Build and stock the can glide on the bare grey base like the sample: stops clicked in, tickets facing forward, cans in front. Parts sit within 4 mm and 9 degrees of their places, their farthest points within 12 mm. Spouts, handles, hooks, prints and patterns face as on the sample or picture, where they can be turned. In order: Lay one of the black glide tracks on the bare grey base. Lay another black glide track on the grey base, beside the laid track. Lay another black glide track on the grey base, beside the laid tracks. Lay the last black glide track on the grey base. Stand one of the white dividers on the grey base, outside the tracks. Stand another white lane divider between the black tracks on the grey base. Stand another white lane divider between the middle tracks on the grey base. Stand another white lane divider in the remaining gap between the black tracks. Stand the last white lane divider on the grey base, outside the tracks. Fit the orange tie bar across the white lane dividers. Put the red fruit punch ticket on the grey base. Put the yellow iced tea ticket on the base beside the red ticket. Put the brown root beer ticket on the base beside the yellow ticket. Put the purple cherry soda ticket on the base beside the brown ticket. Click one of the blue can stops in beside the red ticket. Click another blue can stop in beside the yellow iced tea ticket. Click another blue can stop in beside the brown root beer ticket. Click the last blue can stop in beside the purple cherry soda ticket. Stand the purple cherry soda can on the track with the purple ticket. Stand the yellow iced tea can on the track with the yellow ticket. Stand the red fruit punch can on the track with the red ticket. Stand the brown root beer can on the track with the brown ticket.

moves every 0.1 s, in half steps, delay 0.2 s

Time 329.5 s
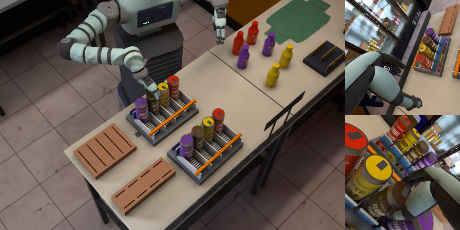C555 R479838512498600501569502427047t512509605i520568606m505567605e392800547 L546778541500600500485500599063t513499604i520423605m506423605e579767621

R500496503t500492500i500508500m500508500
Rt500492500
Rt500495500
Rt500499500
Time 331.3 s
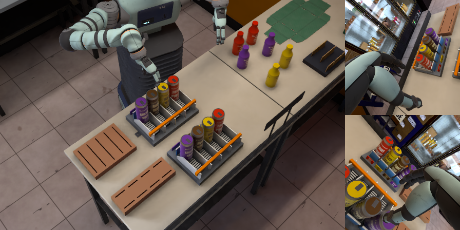C555 R479807512498600502569503428063t512501605i520577606m505576605e396788549 L546778541500600500485500599063t513499604i520423605m506423605e579767621

hold
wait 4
R499498502
hold
hold
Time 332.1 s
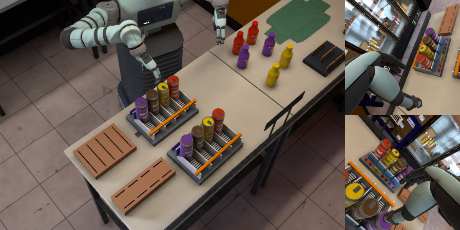C555 R479803512498600501569503427063t512501605i520577606m505576605e398786549 L546778541500600500485500599063t513499604i520423605m506423605e579767621

hold
hold
hold
hold
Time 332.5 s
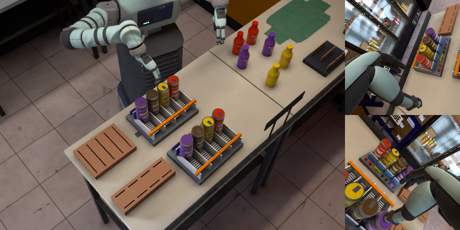C555 R479804511498600501569503427063t512501605i520577606m505576605e398786549 L546778541500600500485500599063t513499604i520423605m506423605e579767621

hold
hold
hold
hold
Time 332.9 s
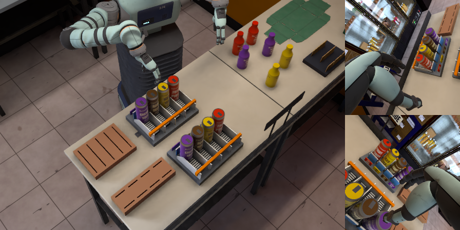C555 R479804511498600501569503427063t512501605i520577606m505576605e398786549 L546778541500600500485500599063t513499604i520423605m506423605e579767621

done
